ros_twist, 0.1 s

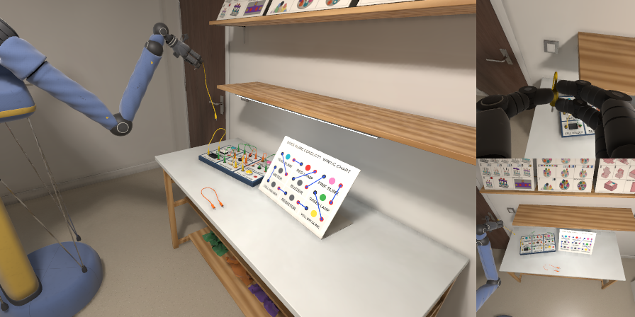R 882 -511 559, 74 -21 -64, -28 -96 0, 2, tips 0 -14 158, 15 10 160, -15 10 160. Base. Camera -237 -1594 691, 74 52 -42, 58 -81 1

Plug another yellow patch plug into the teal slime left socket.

twist: {linear: {x: -0.011, y: 0.111, z: -0.104}, angular: {x: 0.01, y: 0.04, z: -0.11}}
gripper: {position: 0.000}
thumb: {thumb_x: 0.000, thumb_y: 0.000, thumb_z: 0.000}
index: {index_x: 0.000, index_y: 0.000, index_z: 0.000}
middle: {middle_x: 0.000, middle_y: 0.000, middle_z: 0.000}
cmd_vel: {linear: {x: 0.000, y: 0.000}, angular: {z: 0.00}}
